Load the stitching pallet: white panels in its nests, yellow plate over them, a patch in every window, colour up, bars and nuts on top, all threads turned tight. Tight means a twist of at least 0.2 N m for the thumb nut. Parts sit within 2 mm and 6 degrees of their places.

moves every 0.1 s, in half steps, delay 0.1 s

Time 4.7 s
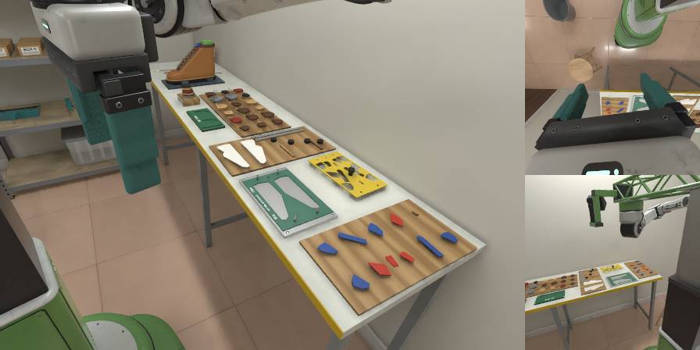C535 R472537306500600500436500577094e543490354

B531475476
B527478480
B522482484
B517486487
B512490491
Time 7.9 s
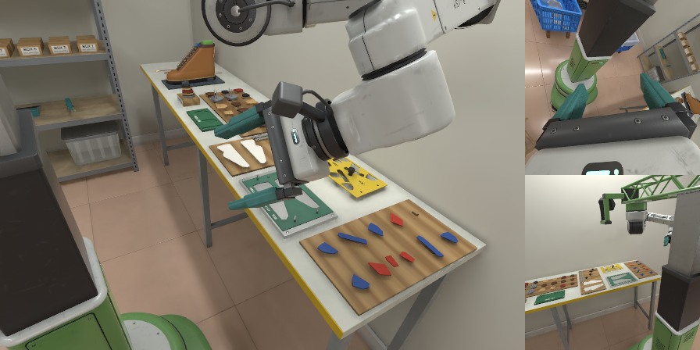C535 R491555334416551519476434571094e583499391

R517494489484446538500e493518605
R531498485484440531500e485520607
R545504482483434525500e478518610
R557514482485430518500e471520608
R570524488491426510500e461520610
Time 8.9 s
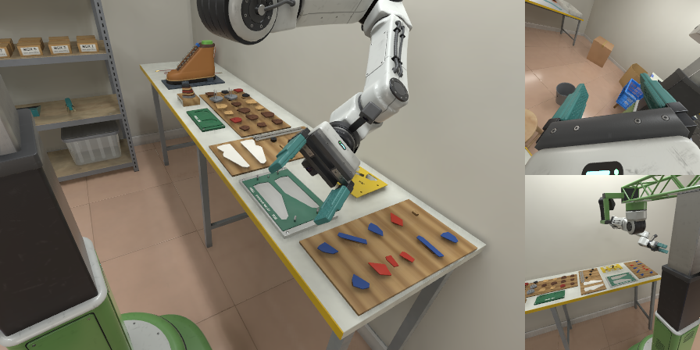C535 R519566332452518414429435526094e566509450

R552590579536442493500e413520589
R533594592545450496500
R509598601552456503500e398524577
R487600605555464510500e392536566
R468594601553472517500e399538551
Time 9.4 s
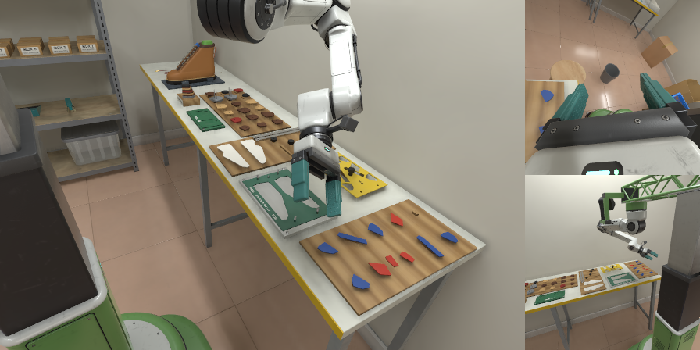C535 R530593357502557418430442458094e535517477

R461584593552476520500e410536541
R459576587549478523500e420540526
R466566584547476524500e425538523
R477562589545470524500e423538515
R492562601546458526500e415538511
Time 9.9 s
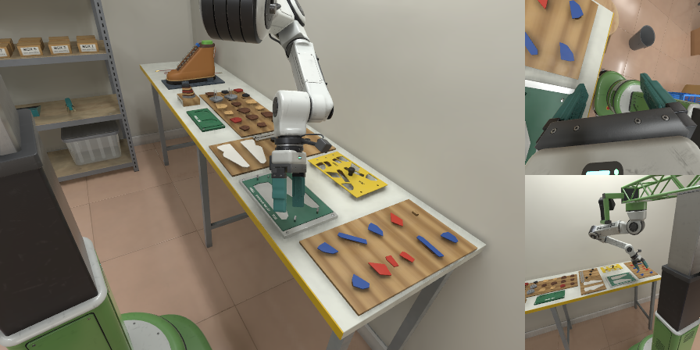C535 R520614382503588452455458421094e512527485

R510560616544444527500e405532508
R524552627540432524500e404522505
R533542633533424522500e405512502
R537530638526418518500e408500499
R532522642520416514500e409492496
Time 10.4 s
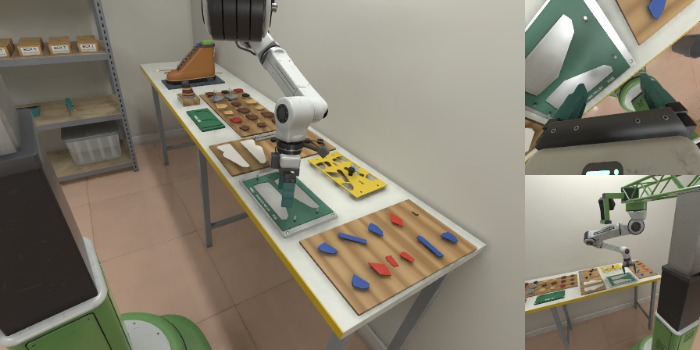C535 R524628415497599485517486402094e486531487

R523514642516416509500e414488492
R512506640515418507500e415492488
R501498638513420506500e420492484
R489492634510424503500e427488481
R479488626509428501500e429486481
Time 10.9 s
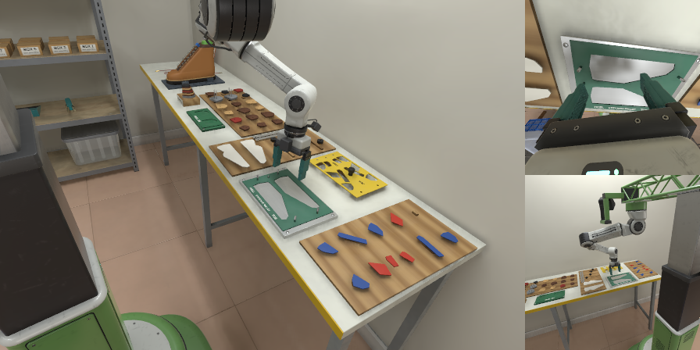C535 R528630452496600495581501442094e464528483

R470486617507432502500e435490479
R464484606504436501500
R459480598504440499500
R456480590506446498500
R454480580504450499500
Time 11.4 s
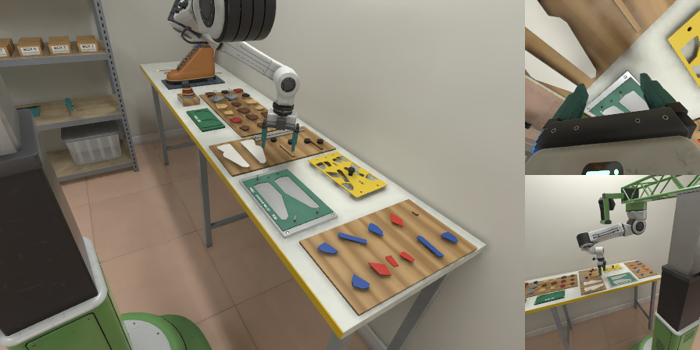C535 R520626480497600497600503494094e450526479

R455480569504456499500
R457482558504462499500
R460484548502466499500
R465484540501472497500
R472486534501478497500
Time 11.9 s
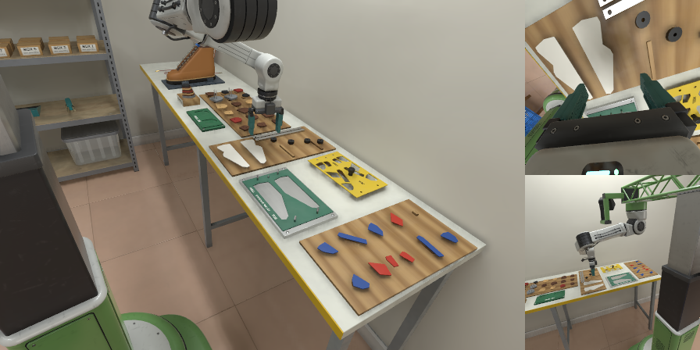C535 R507620499499600499593501537094e439524472

R479490525502484499500
R486494515500488500500
R492496507
hold
R500500500502500499500
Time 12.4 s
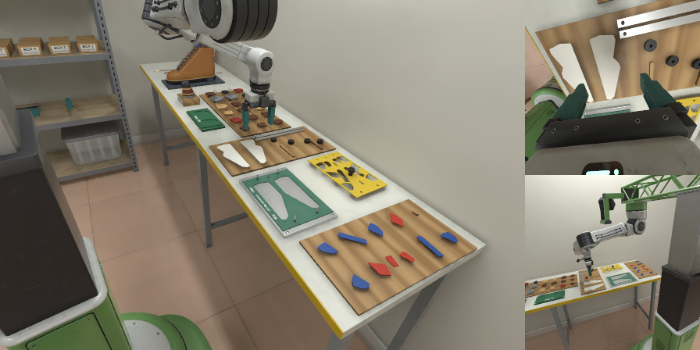C535 R503619504500600499588500547094e437523471

hold
hold
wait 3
R499506498500500500480
R497516499
R494534500
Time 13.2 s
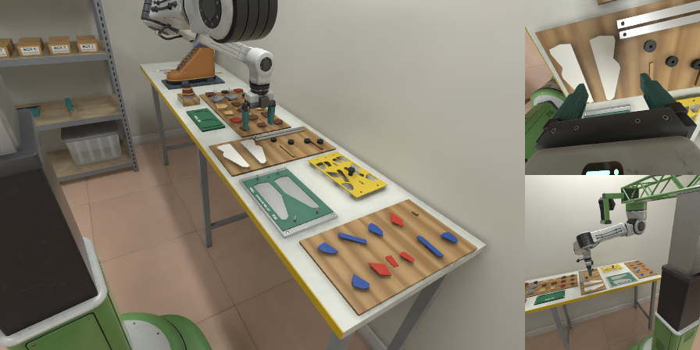C535 R503619504500600500588500547094e436524471

R492548501
R489556500
R489556500
R493550498
R496544499
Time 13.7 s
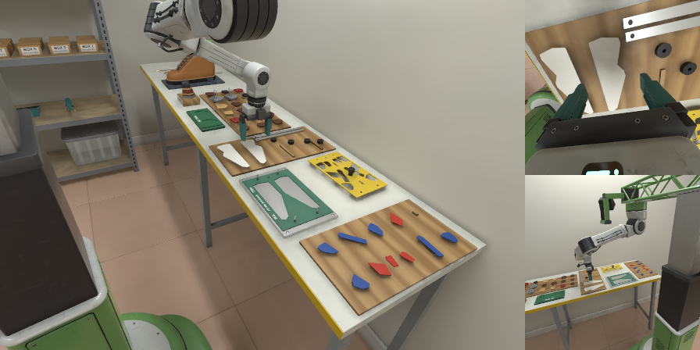C535 R501632504500600500588500547094e437532470

R498528501
R500514500
hold
hold
hold
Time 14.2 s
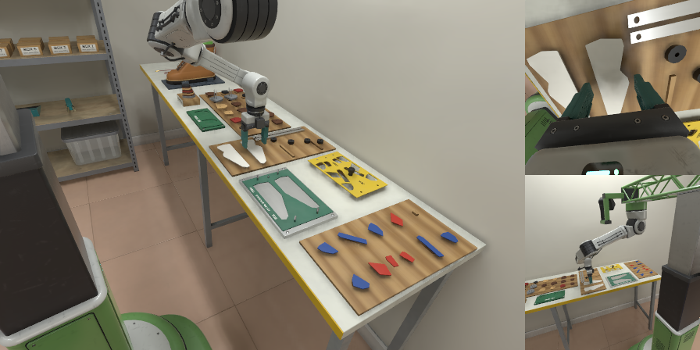C535 R500639504500600500588500547074e439537469

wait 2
R501508502
R499516503498498501500
R500518500
R500514500
R500510500
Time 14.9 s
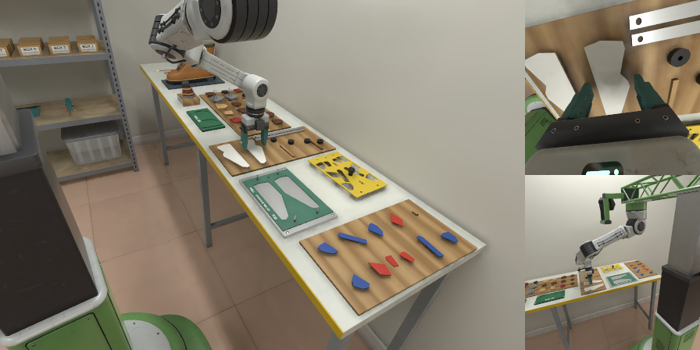C535 R500642504500600499588500548074e440539469

hold
R500502500
R500500500500500500479
hold
hold
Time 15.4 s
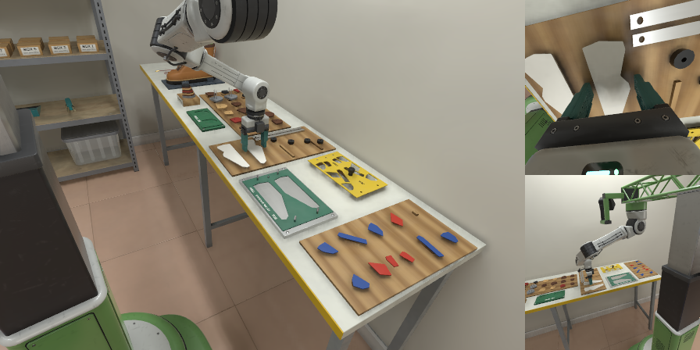C535 R500643504500600499588500548074e440540469

hold
hold
hold
hold
R500500500500500500493
R500500500500500500504
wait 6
R499492498e499488504
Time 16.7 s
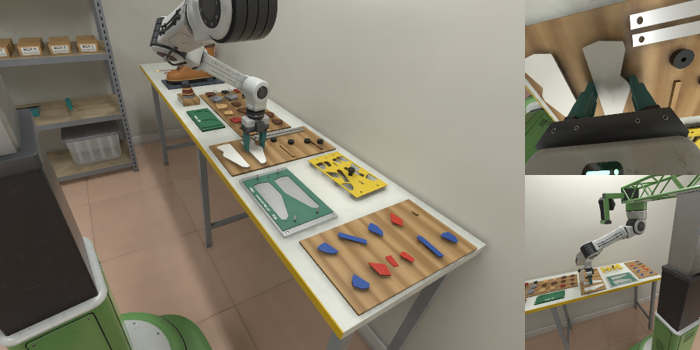C535 R500643504500600499588500548059e440540469

R499482498
R502468493
R506460481
R513462453
R521474422
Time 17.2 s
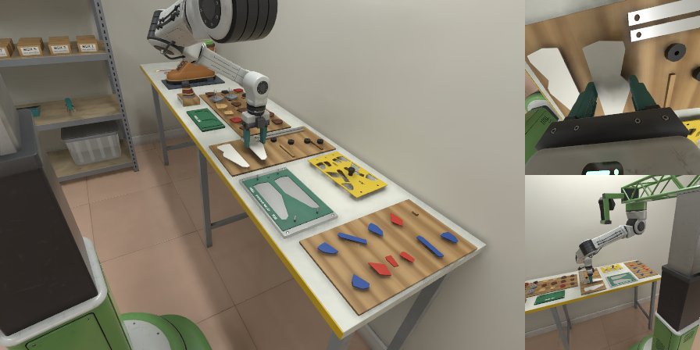C535 R501637502500600500588500548059e438535469

R527486399
R531494385
R535498377
R534500375
R535500377
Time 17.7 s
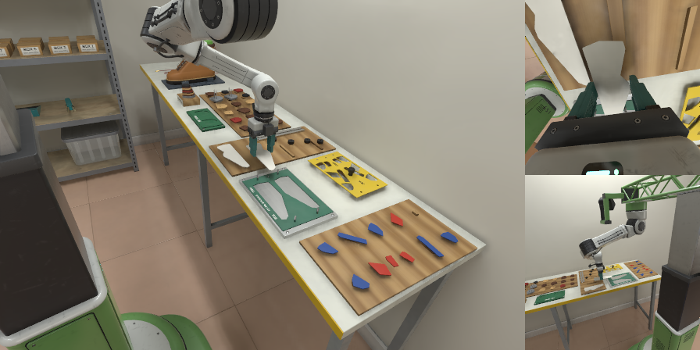C535 R508633475500600500588500548059e436535467

R533500378
R531500380499500503500
R532500387
R526506408
R517512434
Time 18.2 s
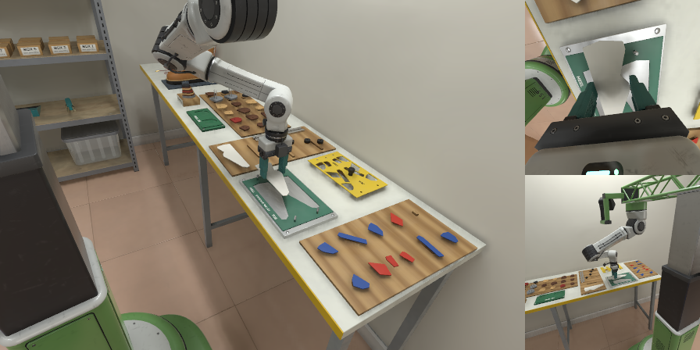C535 R517633443499600499588501548059e443547467

R509518465
R503522486
R501516497
R500508500
hold
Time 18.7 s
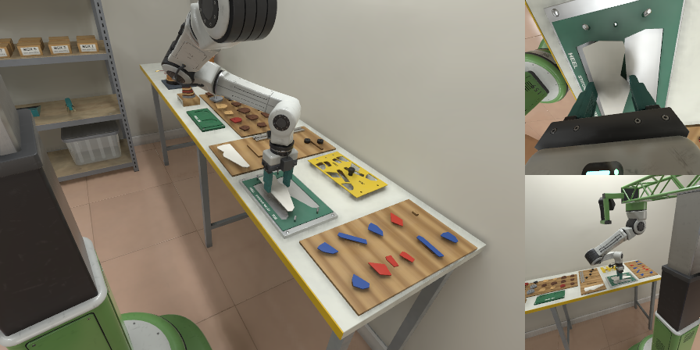C535 R519638433499600499588501548059e447554466

hold
hold
R500500500
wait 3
R490504495
R481508490501498497500
R481508490
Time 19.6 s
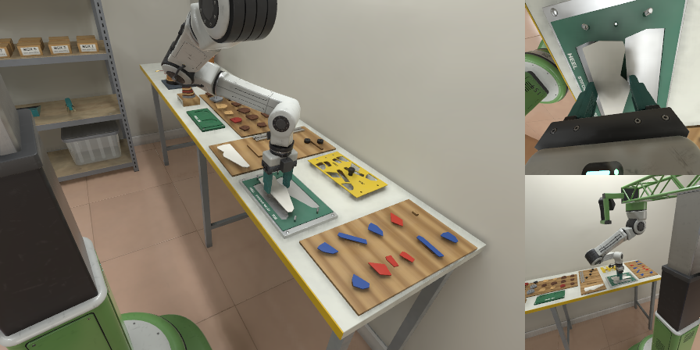C535 R518639433499600499588501548059e445554465

R485506493
R492508496
R497512497e497508492
R499514498e499510492
R500512500
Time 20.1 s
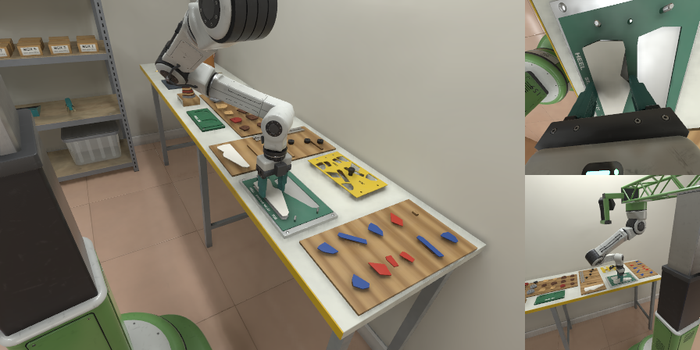C535 R515642431500600500587500549059e444555463

hold
R500502500
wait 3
R500500500500500500510
R500500500500500500508
hold
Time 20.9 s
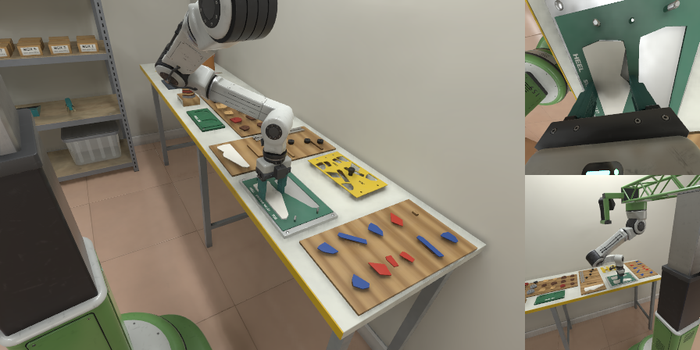C535 R515643431500600500587500549059e444555463

hold
hold
hold
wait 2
R500492500
R500482500500500500507
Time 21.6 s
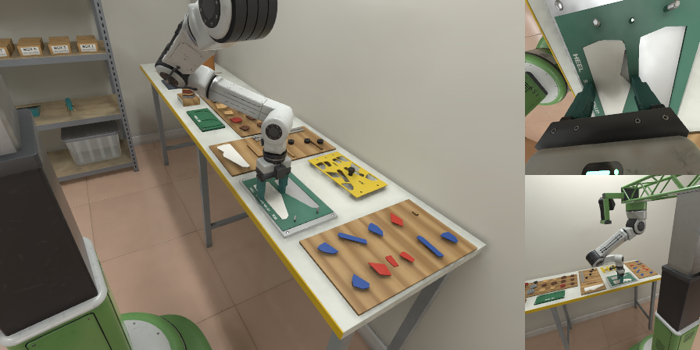C535 R515643431500600500587500549067e444555463

R496470506
R489460517
R474462539e468450505
R459470564e453432500
R445482583e448418497
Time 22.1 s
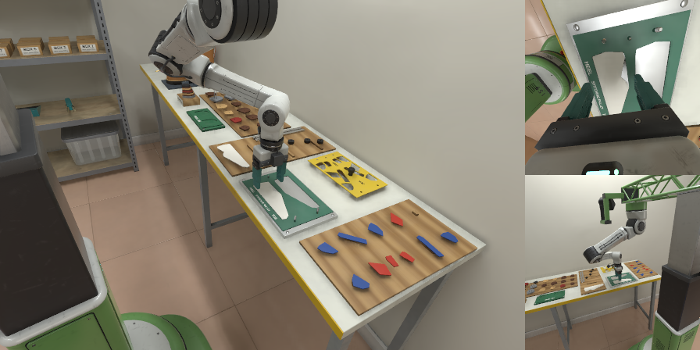C535 R510634440500600500587500549074e437544465

R437492597e451414494
R435498602e458424490
R433500603e464432488
R434500600500502500500e473444489
R435500602e476460485
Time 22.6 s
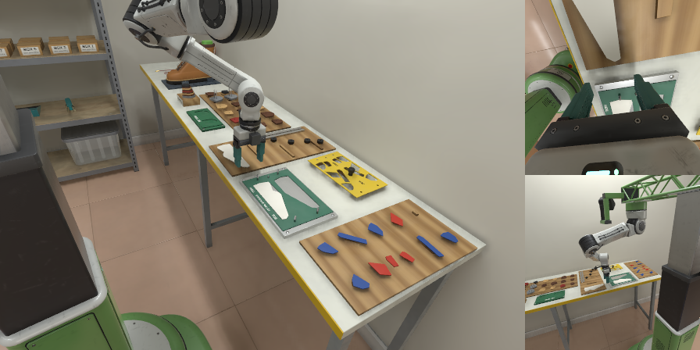C535 R492633467500600499588500548074e427524463

R437500601e470494470
R436502595e475508471
R447510576e488508485
R461518558
R478524533
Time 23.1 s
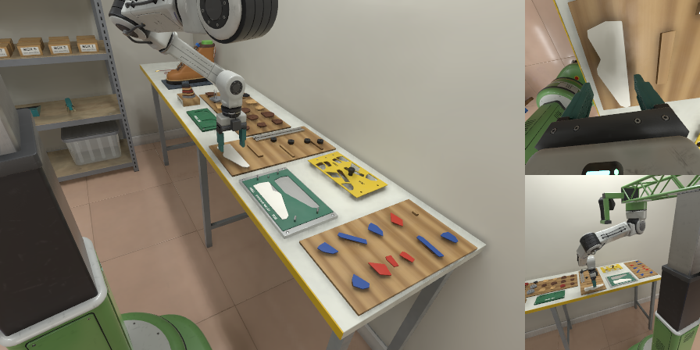C535 R478635489500600499588501548074e422524458

R492524513
R499516503
R500508500e497516492
Re495512491
hold
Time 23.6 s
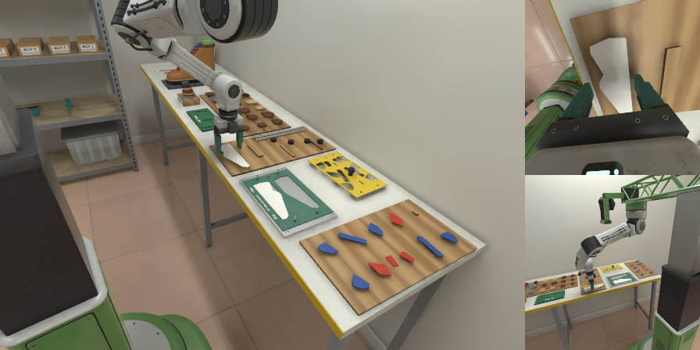C535 R476639491500600499588500548074e422528457

hold
hold
hold
R502508499
R503514501
R503516501
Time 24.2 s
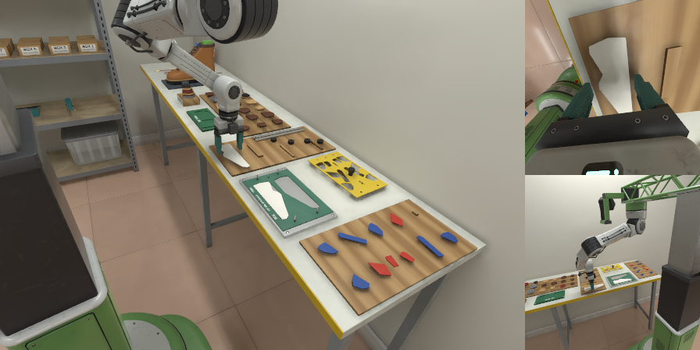C535 R477640491500600499588500548074e423530457

R501514502
R500510500
hold
R502502499
R500500500502500499480
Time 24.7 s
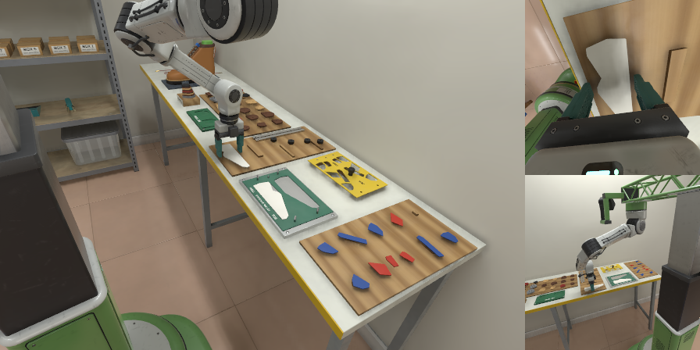C535 R477643492500600499588500548074e423532457

R500500500
hold
hold
hold
hold
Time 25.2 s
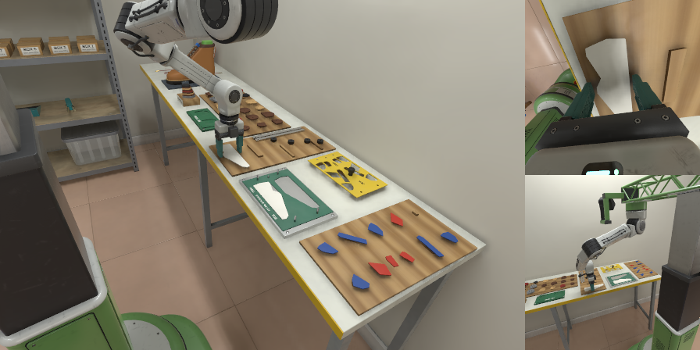C535 R477643492500600500588500548060e423532457

hold
hold
R500498500500500500493
R500498500500500500504
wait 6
R499494498
R501484497
R503470497
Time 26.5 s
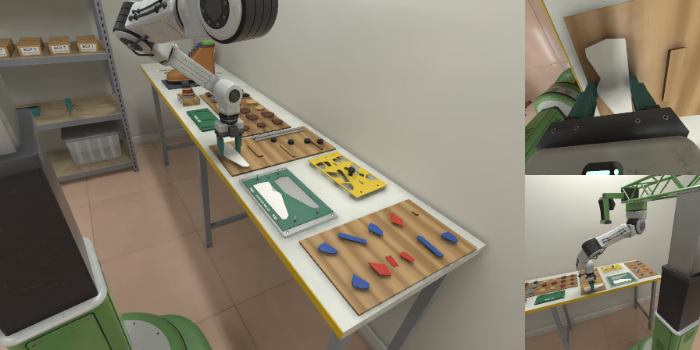C535 R477642491500600500588500548059e423531457

R512462492
R530462477
R551470458
R571482443
R583492430
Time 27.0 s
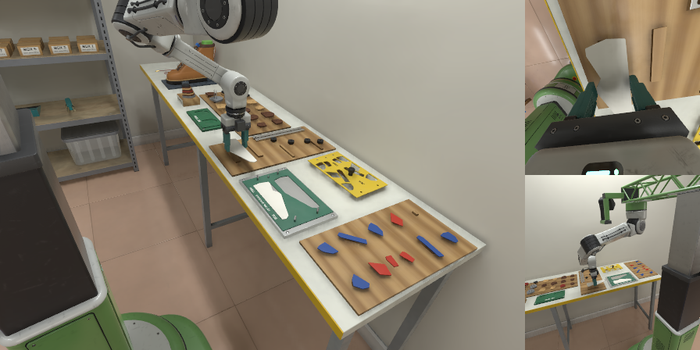C535 R485633485500600500588500548059e423526458

R592498425
R594500424
R592500425
R592500425
R592500425
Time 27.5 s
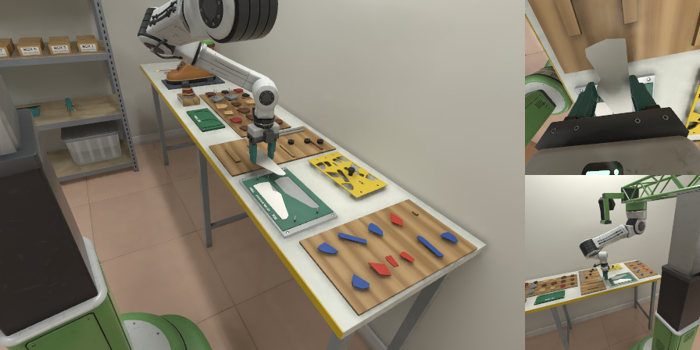C535 R509633465500600500588500548059e434535466

R590500425
R587500428
R581500435
R561506451
R539514467
